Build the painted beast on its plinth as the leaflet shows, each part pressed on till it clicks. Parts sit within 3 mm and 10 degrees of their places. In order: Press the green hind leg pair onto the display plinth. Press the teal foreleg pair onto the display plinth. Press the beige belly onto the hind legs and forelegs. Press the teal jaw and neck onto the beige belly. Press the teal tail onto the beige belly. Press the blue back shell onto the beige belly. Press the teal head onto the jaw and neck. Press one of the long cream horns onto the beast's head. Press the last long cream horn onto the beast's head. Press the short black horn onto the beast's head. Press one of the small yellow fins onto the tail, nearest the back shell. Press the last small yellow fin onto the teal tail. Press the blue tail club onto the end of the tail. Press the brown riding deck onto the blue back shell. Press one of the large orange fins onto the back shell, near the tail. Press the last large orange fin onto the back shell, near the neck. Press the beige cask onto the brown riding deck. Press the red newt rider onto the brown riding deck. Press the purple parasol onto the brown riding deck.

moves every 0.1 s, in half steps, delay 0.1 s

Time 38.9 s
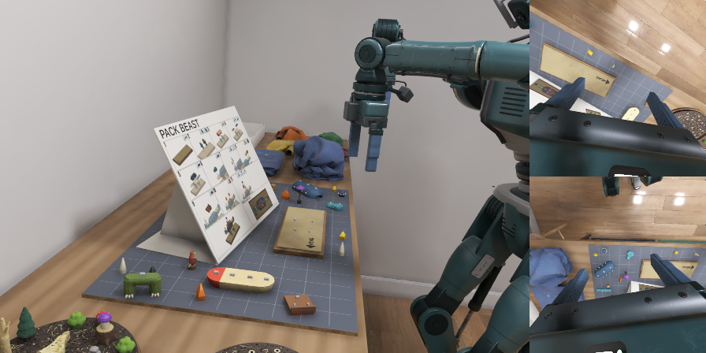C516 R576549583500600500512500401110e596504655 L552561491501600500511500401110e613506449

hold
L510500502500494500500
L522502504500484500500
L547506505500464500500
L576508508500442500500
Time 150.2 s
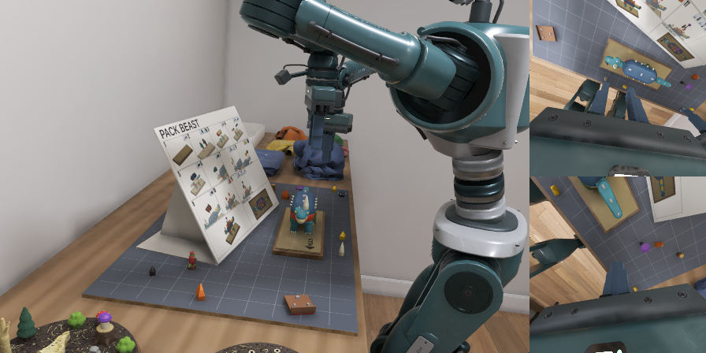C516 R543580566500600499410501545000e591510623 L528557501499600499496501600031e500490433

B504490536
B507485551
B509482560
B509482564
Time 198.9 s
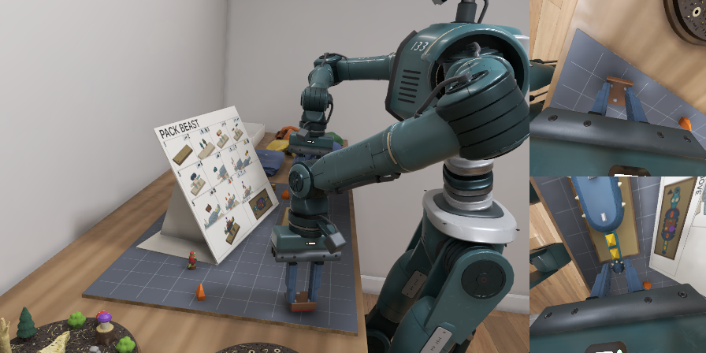C516 R531592551500600500401500514024e547522622 L521609435501600500402501481028e561519383

R496456518499482498500 L501436520500520500500
R490486532499468498500 L502452535500538500500
R482518552500450500500e535496533 L503466553500560500500
R479540567500432500500e544502536 L504472568500576500500
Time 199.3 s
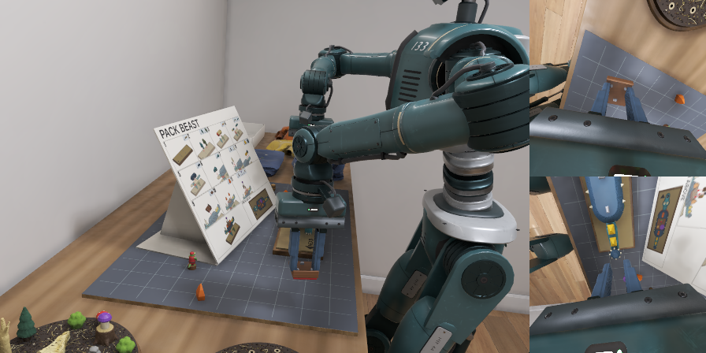C516 R529583554500600499400500501021e550517626 L521596439500600499400500496028e563516382

R476552576500422500500e546504537 L508476575499584498500
R475556581500420500500 L507478578500588500500
R474554579500420500500 L507476578500588500500e430500539
R477550573500424500500 L507474578500588500500e426488548
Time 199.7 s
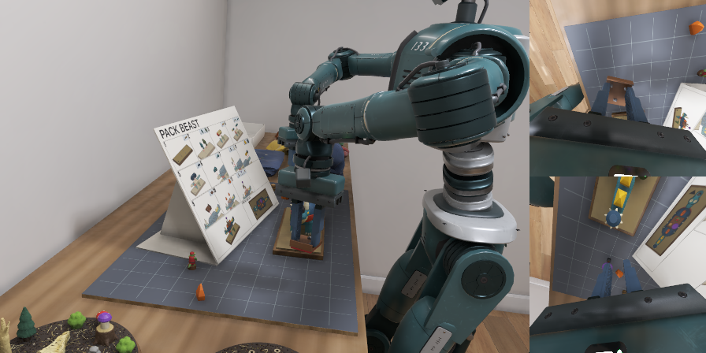C516 R524594571500600500415500448021e560518634 L523590455500600499417500555028e550517388

R481540559500440500500 L507476578500588500500
R486530543500456500500 L507478578502588499500
R494526523500474500500 L506476576502586499500
R497522508 L507476578500588500500
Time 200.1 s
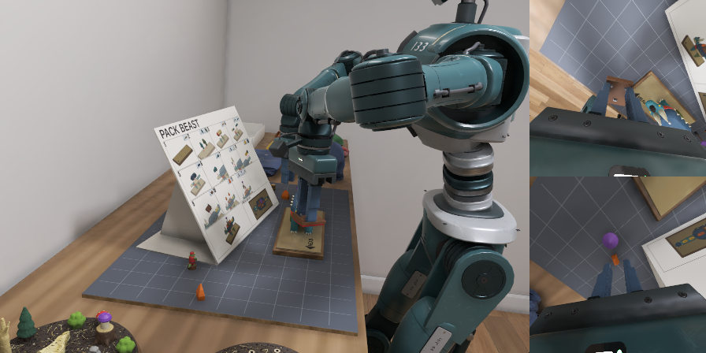C516 R520603584501600500447500415021e566520637 L524584472499600499470501595028e534516399

R498512501500498500500 L507476578500588500500e440484572
R498504501 L507476578502588499500e449482576
L507476578502588499500e455484578
L507476578502588499500e460484579
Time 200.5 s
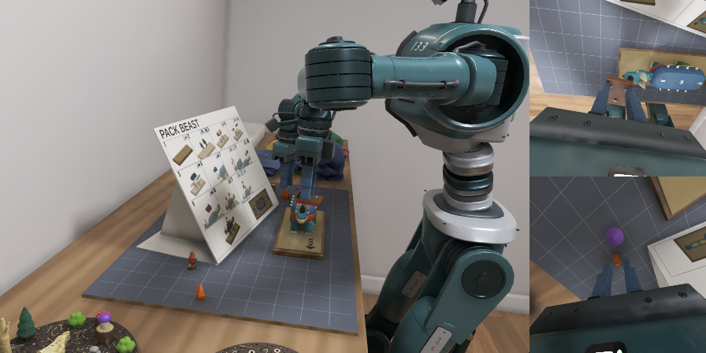C516 R519606586501600500451500413021e565521637 L525579489499600500536501593028e521513415

L506476576502586499500
L506476576503588501500
L508474577501588502500
L508476575500586500500
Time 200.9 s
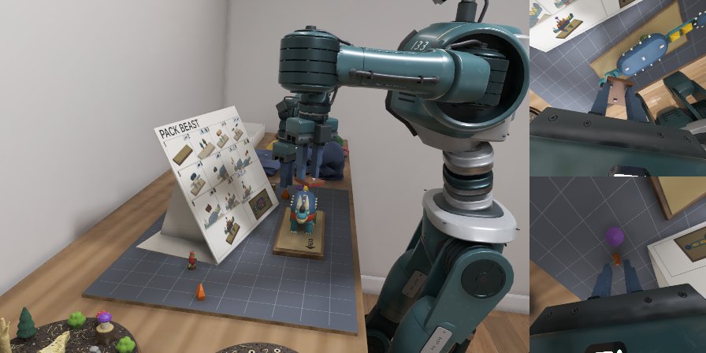C516 R520606585501600500451500413021e565521637 L527574506500600501587500550028e513510432

L505480565500576500500
L504490552500560500500
L503514532500538500500
L501540515502520499500
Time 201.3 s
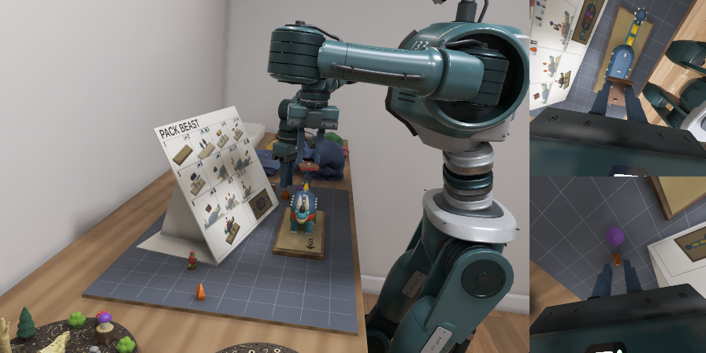C516 R520606586501600500451500413021e565521637 L528570520500600500600500496028e510508448

L500558504
L500562500
L499552498
L499538498
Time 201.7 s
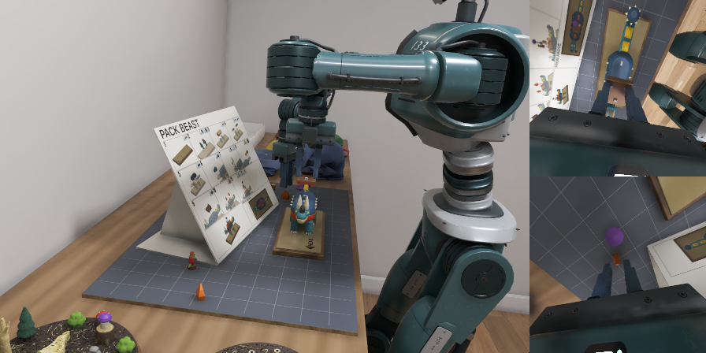C516 R520606585501600500451500413021e565521637 L528581522501600501599499487028e510515450

L500520500
L500508500
hold
hold
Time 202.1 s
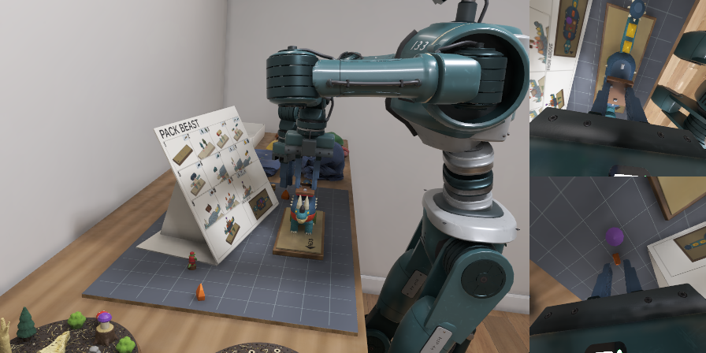C516 R520606585501600500451500413021e565521637 L528586522501600501599499487028e510518450

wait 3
L501500502498502501500
L499502503
L499504503
L501506502501500502500
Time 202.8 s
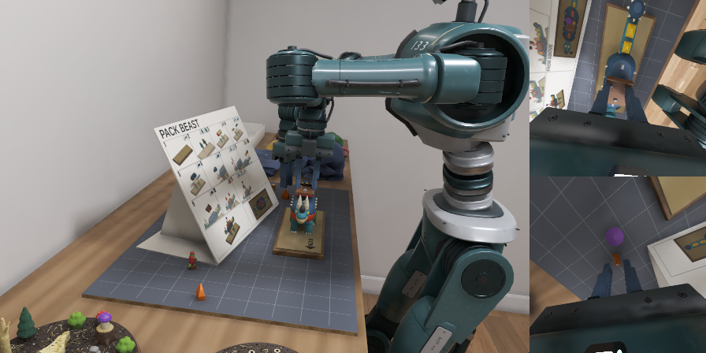C516 R520606586501600500451500413021e565521637 L528586523500600500599500486028e510518451

L502508499
L502508499
L500508500
L500508500
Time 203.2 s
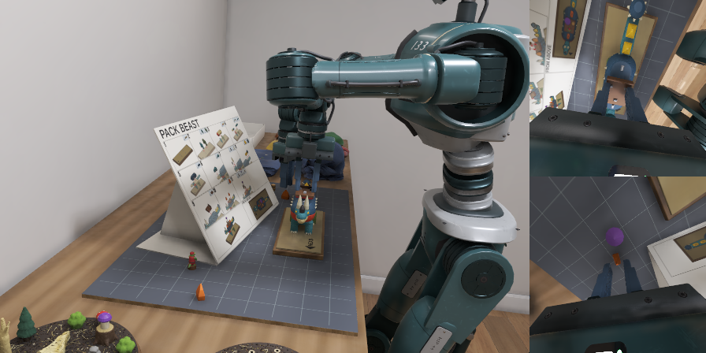C516 R520606585501600500451500413021e565521637 L528588523499600501599501486028e510518451

hold
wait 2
L499510498
L499516498
L499524498e500504504
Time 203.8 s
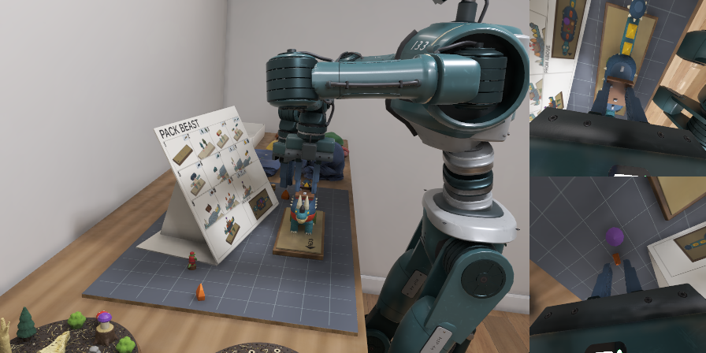C516 R520606585501600500451500413021e565521637 L528588523500600501599501486028e510519451

R500506500500498500500 L499530498
R499522503500494500500
R498538505501492502500 L499526498
R497542504 L499516498
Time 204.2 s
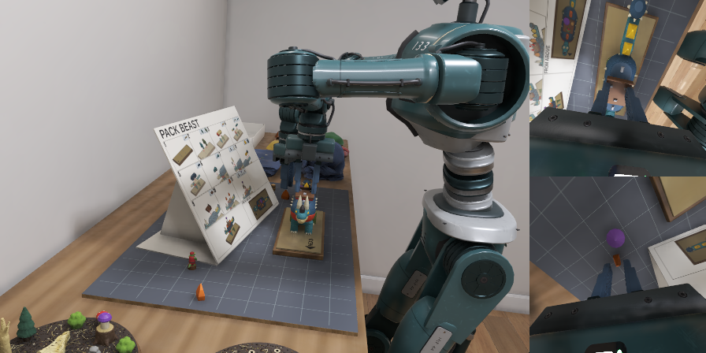C516 R520608586501600500453500412021e565522636 L528589523499600501599501486028e510518452

R498536501500498500500 L499502498
R497520499 L499496498
R500506500 L499492498
hold
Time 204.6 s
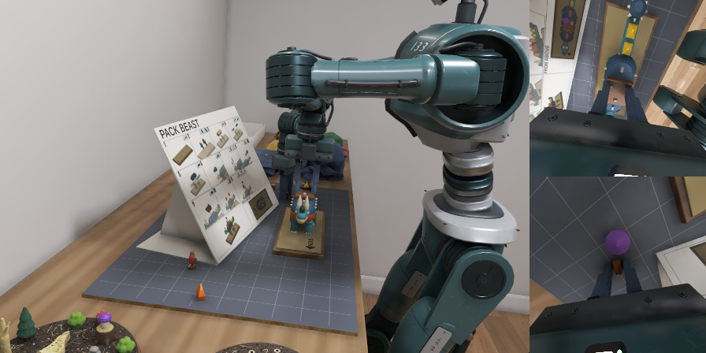C516 R520615586500600500455500411021e564525635 L528589523500600500599500486028e510518451

L501492502
R500500500500500500478
hold
R500500500
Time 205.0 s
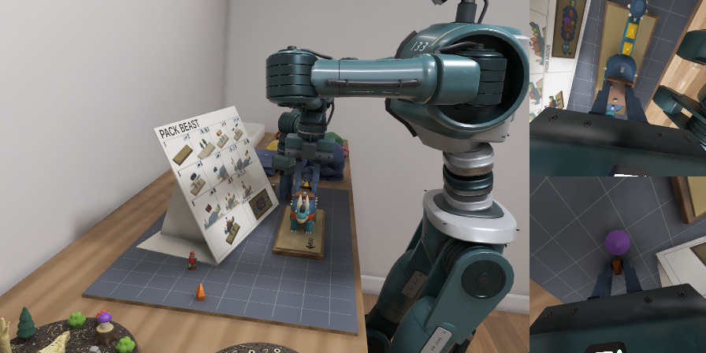C516 R520615586500600500455500411017e564525635 L528588523500600500599500486028e510517451

hold
hold
hold
L500502500
L500504500500500500505
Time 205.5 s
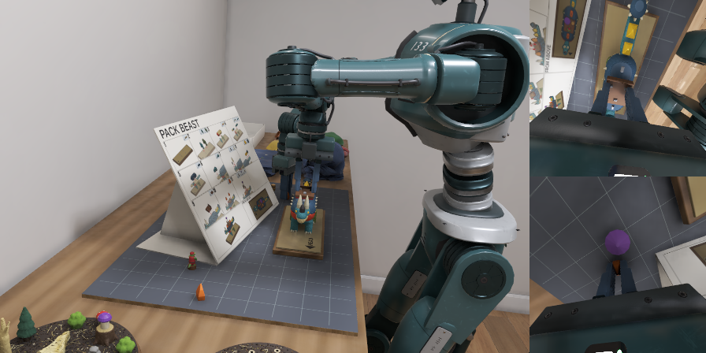C516 R520615586500600500455500411011e564525635 L528588523500600501599500486028e510517451

hold
L500500500
hold
R500498500 L500500500
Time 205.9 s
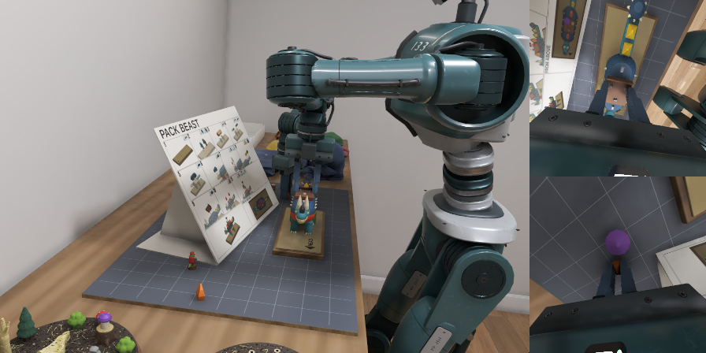C516 R520615586500600500455500411011e564525635 L528589523500600501599501486033e510518451

R500486500 L502486499
R500468500 L502468499500500500497
R502444499 L500442500
R502426495500502500500 L499426498500500500497
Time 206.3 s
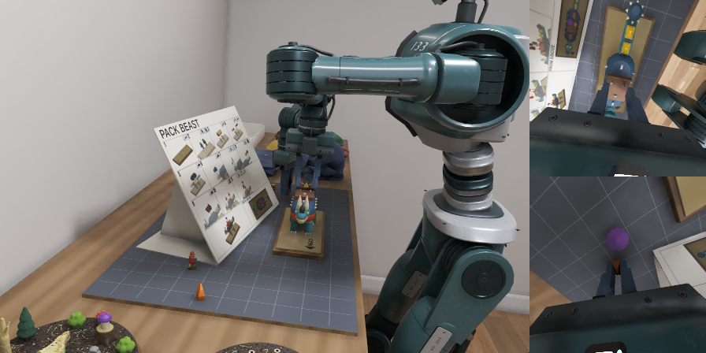C516 R520610586500600500455500411011e565523636 L528584523500600501599500486030e509516451

R503426480500514500500e499466503 L493430490502498499500
R507440458499528498500 L484450474502496499497
R512454428501546497500 L469486449502492499500
R514462405502562499500 L454518429504490498500
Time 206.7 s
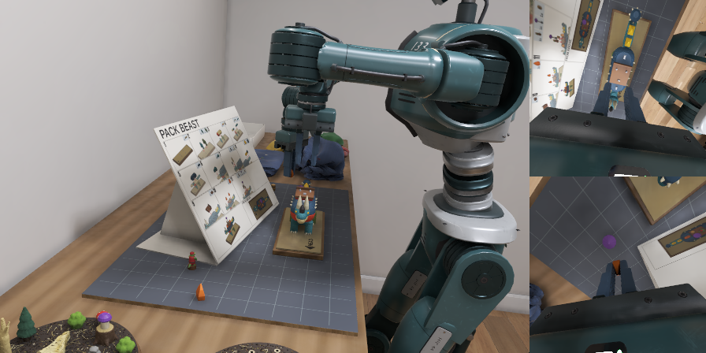C516 R521595579500600500441500419011e565517637 L526571519499600502599501488024e510509446

R515464391500570500500 L445536411506486499500
R517464385500574500500 L440540403506486499500
R517464385500576500500 L439540401506486499500
R516466388498576501500 L438540402507484501497e552512405
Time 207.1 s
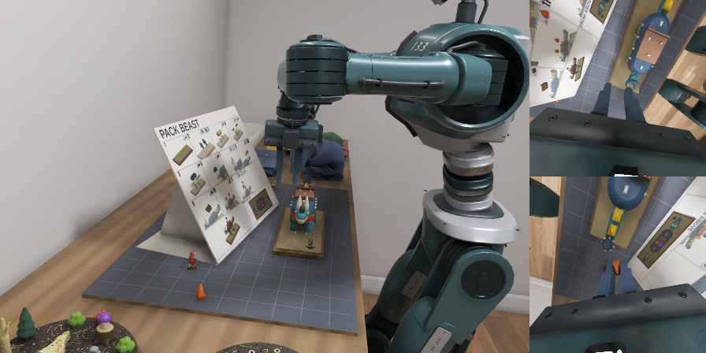C516 R524587555500600501408500460011e551517626 L514578499500600506600500498024e516513424

R515470400498568501500e439494421 L438542402507484501500
R512476415500558500500 L438540402505486502500
R506502443498540501500 L440540403505486502500
R505530470498522501500 L440540403505486502500
